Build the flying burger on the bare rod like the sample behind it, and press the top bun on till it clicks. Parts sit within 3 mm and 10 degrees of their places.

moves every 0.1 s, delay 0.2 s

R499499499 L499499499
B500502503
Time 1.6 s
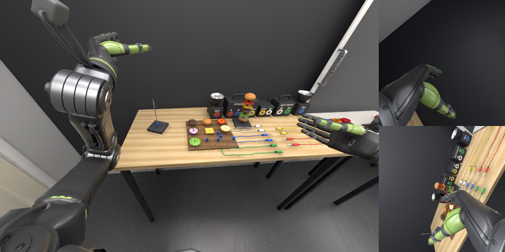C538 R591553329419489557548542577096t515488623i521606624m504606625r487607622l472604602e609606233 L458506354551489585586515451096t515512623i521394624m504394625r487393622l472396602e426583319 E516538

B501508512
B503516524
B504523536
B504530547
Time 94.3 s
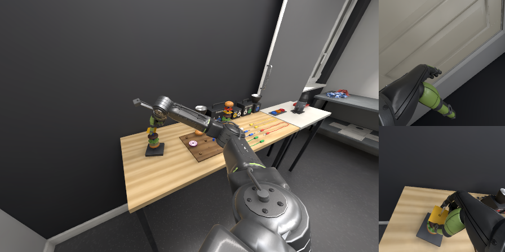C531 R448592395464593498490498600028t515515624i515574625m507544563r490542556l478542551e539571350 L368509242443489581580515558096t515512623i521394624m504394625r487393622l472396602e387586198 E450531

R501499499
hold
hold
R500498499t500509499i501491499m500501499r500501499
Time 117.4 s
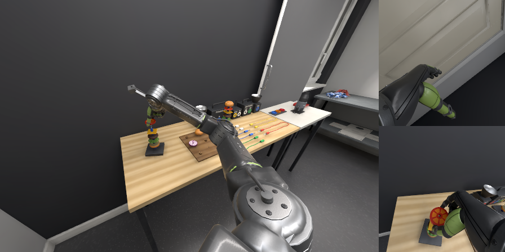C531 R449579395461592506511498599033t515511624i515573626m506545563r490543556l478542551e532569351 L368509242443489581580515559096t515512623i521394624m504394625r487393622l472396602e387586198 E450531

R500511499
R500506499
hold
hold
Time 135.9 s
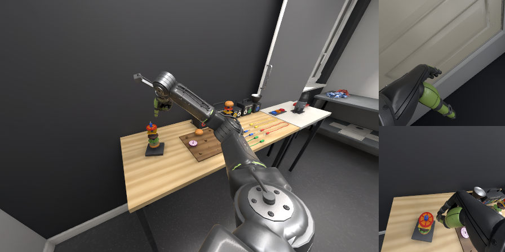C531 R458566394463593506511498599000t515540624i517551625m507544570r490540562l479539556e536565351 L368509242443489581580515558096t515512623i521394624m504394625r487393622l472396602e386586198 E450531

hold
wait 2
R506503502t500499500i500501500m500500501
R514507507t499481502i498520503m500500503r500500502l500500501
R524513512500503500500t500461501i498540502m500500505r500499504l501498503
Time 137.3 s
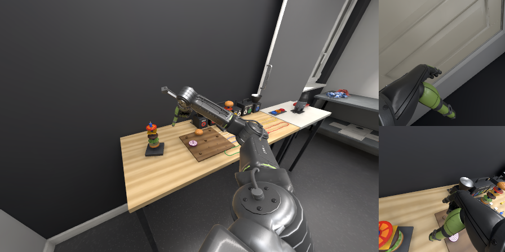C531 R486584410464592513530499595061t515494624i515597626m507543575r490540566l479539560e561566345 L368509242443489581580515558096t515512623i521394624m504394625r487393622l472396602e386586198 E450531

R538522520500511500500
R537522520500510500500
R537522520500509500500
R535520519500508500500
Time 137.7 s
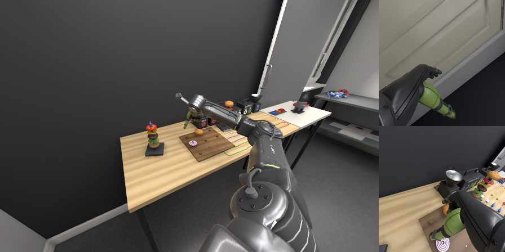C531 R503595420467592519546498589059t515495625i515595627m507543575r490540566l479539560e568564341 L368509242443489581580515558096t515512623i521394624m504394625r487393622l472396602e386586198 E450531

R532518517500507500500
R525513513501505500500
R517508508501503500500
R509503503
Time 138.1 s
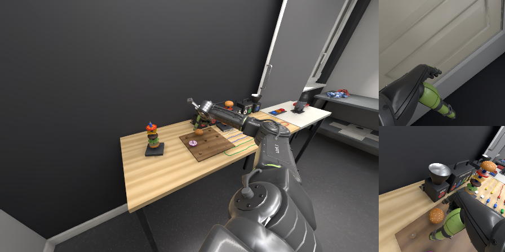C531 R517604428469592522556499583059t515495624i515595627m507543575r490540567l479539560e571562340 L368509242443489581580515558096t515512623i521394624m504394625r487393622l472396602e386586198 E450531

hold
hold
hold
hold
hold
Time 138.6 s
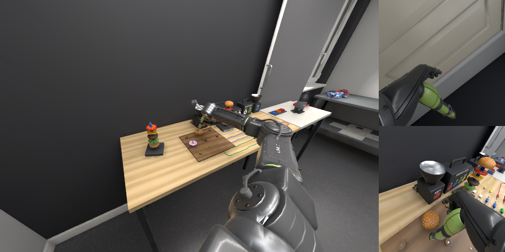C531 R521606430469592524557498582059t515495624i515595627m507543575r490540566l479539560e572562339 L368509242443489581580515559096t515512623i521394624m504394625r487393622l472396602e386586198 E450531

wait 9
R496507501t500505500i500503499
R492515504500500499500
R491519504e488510506
R493517503t500504500i500504498
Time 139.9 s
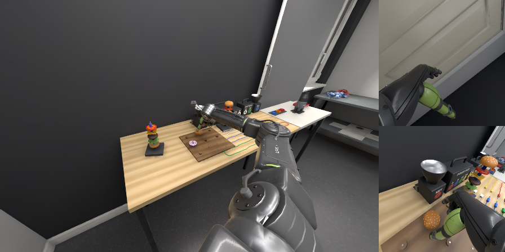C531 R519609431470592523557498582055t515499625i515594627m507543575r490540567l479539560e569565341 L368509242443489581580515559096t515512623i521394624m504394625r487393622l472396602e386586198 E450531

R496512502500501500500t500504500
R497510500t500504500i500509498
R498505499t500504500
R500502499t500504500
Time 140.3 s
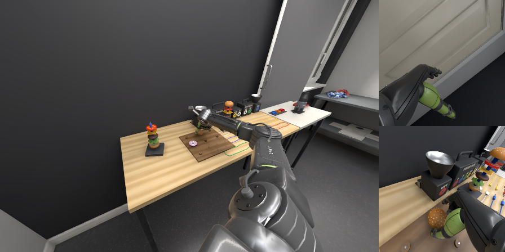C531 R517617433470593523558498582051t515503625i515595627m507543575r490540567l479539560e566568342 L368509242443489581580515559096t515512623i521394624m504394625r487393622l472396602e386586198 E450531

Rt500504500
Rt500504500
Rt500504500
hold
Rt500503500
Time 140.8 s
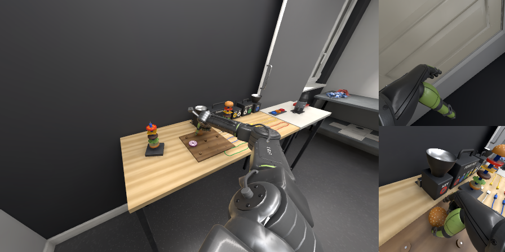C531 R517618433470593523558498582048t515509625i515601625m507543575r490540567l479539560e566568342 L368509242443489581580515559096t515512623i521394624m504394625r487393622l472396602e386586198 E450531

Rt500503500
R500498499
Rt500503500
hold
hold
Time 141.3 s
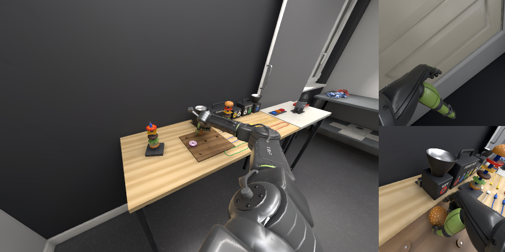C531 R517618433470593523558498582045t515513625i515601625m507543575r490540567l479539560e566568342 L368509242443489581580515559096t515512623i521394624m504394625r487393622l472396602e386586198 E450531

Ri500497501m500500499r500500499
Rt500505500i500493502m500500497r500500497l500500498
hold
Rm500500497r500500497l501500497
Rt500504499m500500497r500501498l501501498
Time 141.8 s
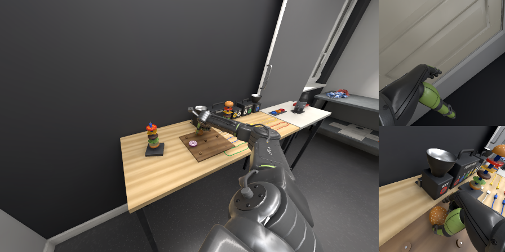C531 R516617433470593523558498582041t515514625i515595627m507543572r490540564l478539558e566568342 L368509242443489581580515559096t515512623i521394624m504394625r487393622l472396602e386586198 E450531

Ri500499500r500501498l501501498
Rm500500498r500501498
Rt500504500i500499500l500500499
Rt500505500i500499500
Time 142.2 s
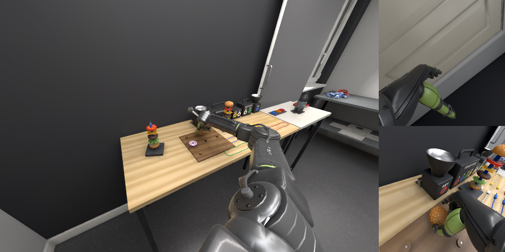C531 R516618433470593523558498582039t515514624i515593627m507543569r490541562l479540556e566568342 L368509242443489581580515559096t515512623i521394624m504394625r487393622l472396602e386586198 E450531

Rt500506500
Ri500499500
hold
hold
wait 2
